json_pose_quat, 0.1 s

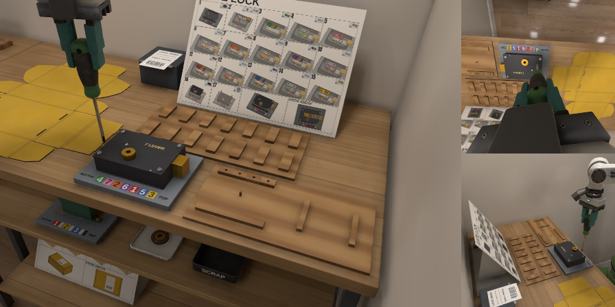R 612 161 1103, 1 0 -100, -31 95 -1, 31. Base. Camera 155 -299 1368, 74 31 -60, 41 -91 4
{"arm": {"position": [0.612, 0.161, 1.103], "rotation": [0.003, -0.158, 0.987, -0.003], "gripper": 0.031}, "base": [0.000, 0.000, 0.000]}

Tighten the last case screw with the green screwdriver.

{"arm": {"position": [0.629, 0.137, 1.104], "rotation": [0.003, -0.226, 0.974, -0.003], "gripper": 0.022}}
